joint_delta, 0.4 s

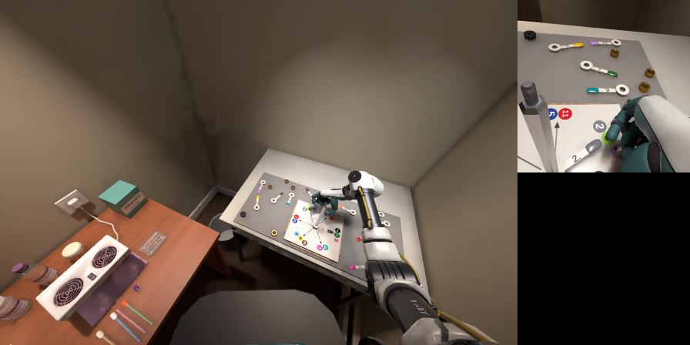R joints 25 24 75 59 -89 -31, 482 -283 854, -31 27 -91, 79 61 -8, 21, tips 16 21 107, 17 72 108, 6 44 74, -10 40 66, -21 39 60. Torso joints 411. Base. Camera 76 -6 1516, 70 -1 -71, -2 -100 0

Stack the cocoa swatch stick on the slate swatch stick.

R485471549379572686500t500500500i500500500m500500499r500500500l500500499 B500500500
